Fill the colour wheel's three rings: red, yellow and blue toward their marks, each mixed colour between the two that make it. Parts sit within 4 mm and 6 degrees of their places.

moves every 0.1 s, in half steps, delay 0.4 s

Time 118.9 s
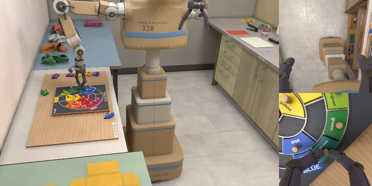C530 R410713645498600500425499566006t500489645i500512646e390591654 L574599599500600500402500481126t500575646i500426647e591535662

Rt500511495i500483493
Rt500504499i500494498
Rt500499500i500501500
R500492502t500497500i500503500
R502480502t500495500i500505500
R502466506t500490500i500509500
R497462518500504500500i500507500
R492466534500510500500
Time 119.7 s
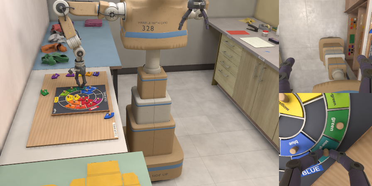C530 R410714645498600500425499566010t500488646i500514646e390592654 L574599599500600500402500481126t500575646i500426647e591535662

R485480563498516500500
R480492589498522498500
R474498613500528498500
R466496626500532498500
R465496636500534498500
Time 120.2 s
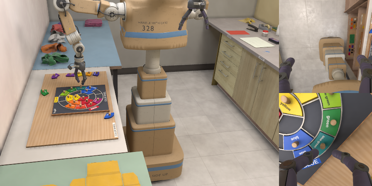C530 R409707650498600500428499569028t500477646i500522646e391582654 L574599599500600500402500481126t500575646i500426647e591535662

R466496632498532500500
R472498622498530500500
R475500605500526500500
R480510581500520500500
R487520559500516500500
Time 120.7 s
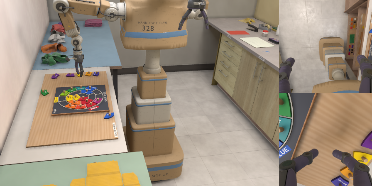C530 R401706681500600500449499586028t500477646i500522646e389589657 L574599599500600500402500481126t500575646i500426647e591535662

R494522538500510500500
R497516520500506502500
R498508510
hold
hold
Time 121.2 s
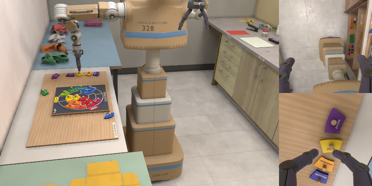C530 R395709703501600500466500594028t500477646i500522646e388605663 L574599599499600500402500481126t500575646i500426647e591536662

R502496500
hold
R502500502t500504500i500496500
R500510502
R498520502t500504500
